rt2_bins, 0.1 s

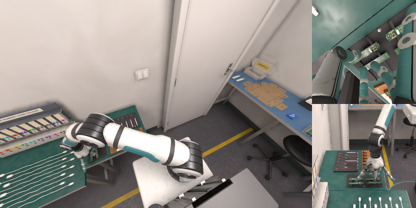R 424 525 847, 0 -1 -100, 1 -100 1, 29, tips 0 -22 147, 107 -35 135, 13 18 147, -13 18 147, -107 -35 135. Base. Camera 12 161 1730, 58 -26 -77, -40 -92 0

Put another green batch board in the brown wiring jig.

0 128 128 128 128 128 128 209 128 128 128 128 128 128 128 128 128 128 128 128 128 128 128 128 128 128
